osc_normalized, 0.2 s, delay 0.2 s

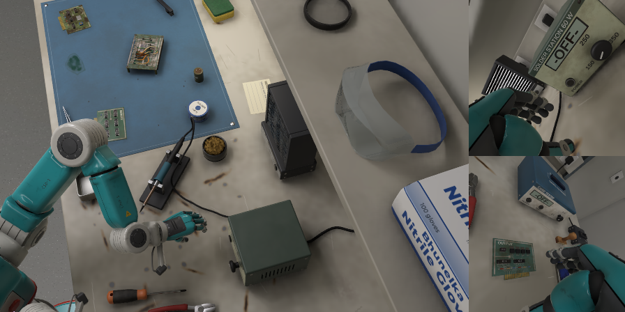R 347 27 113, 0 0 -100, 100 0 0, 63, tips 10 -8 81, 14 69 82, 3 70 83, -8 70 80, -19 69 68. L 348 325 53, 16 30 -94, -55 -76 -34, 34, tips 10 -9 82, 13 -53 83, 3 -53 83, -9 -53 80, -18 -55 72. Camera 618 11 1062, -24 45 -86, 88 48 0

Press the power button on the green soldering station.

[0.000, 0.000, 0.000, 0.000, 0.000, 0.000, -1.00, 0.000, 0.000, 0.000, 0.000, 0.000, 0.000, 0.000, 0.000, 0.000, 0.000, 0.000, 0.000, 0.000, 0.000, 0.000, 0.007, -0.004, -0.011, -0.002, -0.006, -0.006, -0.08, 0.000, 0.000, 0.000, 0.000, 0.000, 0.000, 0.000, 0.000, 0.000, 0.000, 0.000, 0.000, 0.000, 0.000, 0.000]
